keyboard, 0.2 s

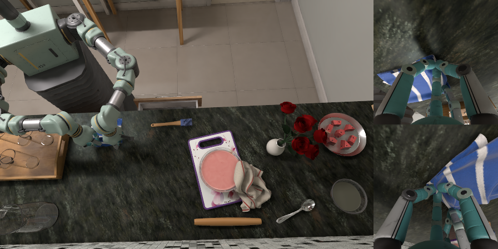R -479 969 279, 14 99 -5, 84 -9 53, 3, tips 0 -7 147, 10 6 147, -7 8 148. L -379 970 282, -14 99 -5, 28 -1 -96, 0, tips 0 7 145, 7 -5 146, -7 -2 147. Base. Camera 1899, -4 93 36, 100 4 0

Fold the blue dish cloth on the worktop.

R> d1 r2 z28 thumb 0 7 -7 index -8 -4 -10 middle 8 -4 -11 L> r2 z31
